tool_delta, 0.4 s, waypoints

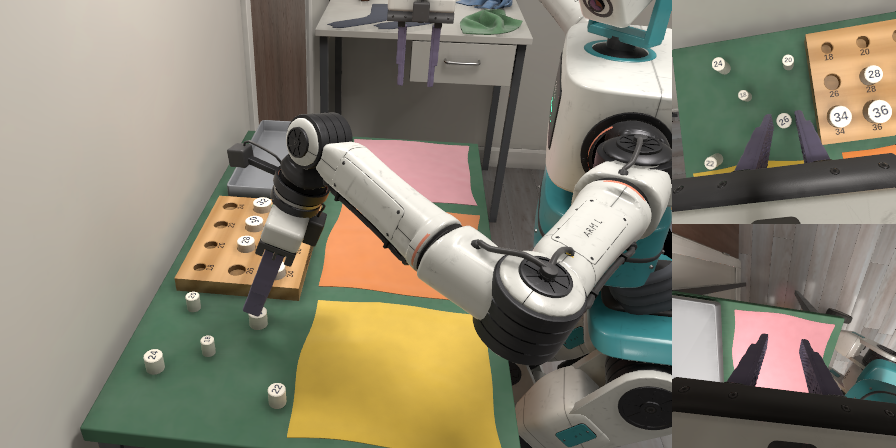R 167 470 1258, -1 100 -9, 99 0 -12, 50. L -106 565 677, -34 94 4, 13 0 99, 35. Base. Camera 1468, 0 55 83, 100 0 0

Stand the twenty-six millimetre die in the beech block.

R500500500 L489499529500500500500 B500500500
